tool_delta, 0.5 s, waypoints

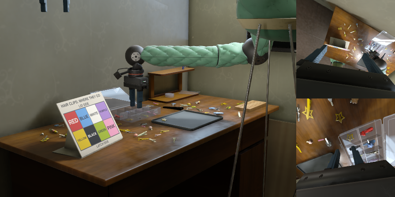R -53 378 1688, 0 100 0, -65 0 76, 36. L -327 -20 1470, 0 100 0, 46 0 89, 110. Base. Camera 450, 0 20 98, 100 0 0

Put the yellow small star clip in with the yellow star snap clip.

R446440510500500564500 L500500500 B500500500
